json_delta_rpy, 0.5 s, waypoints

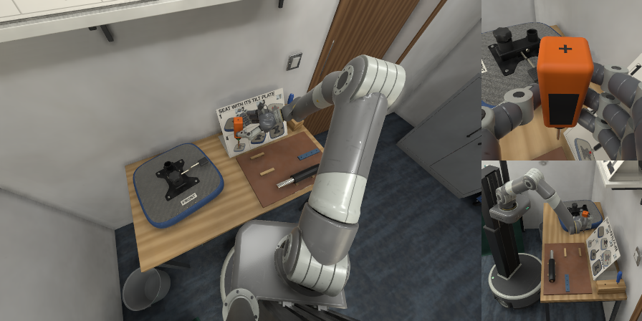R 602 218 281, -9 90 -42, 100 10 0, 36, tips 0 -30 175, 30 28 178, 0 29 178, -30 29 178. Base. Head 5 57. Camera 10 163 932, 54 5 -84, 9 -100 0

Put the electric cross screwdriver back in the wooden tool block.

{"arm": {"position": {"x": 130.8, "y": -142.3, "z": 2.2}, "rotation": {"roll": 0.1, "pitch": 0.2, "yaw": -27.0}, "grip": 0.14, "thumb": {"thumb_x": 0.0, "thumb_y": 26.4, "thumb_z": -9.9}, "index": {"index_x": 0.0, "index_y": -16.1, "index_z": -4.7}, "middle": {"middle_x": 0.0, "middle_y": -16.4, "middle_z": -5.1}, "ring": {"ring_x": 0.0, "ring_y": -17.5, "ring_z": -5.1}}}
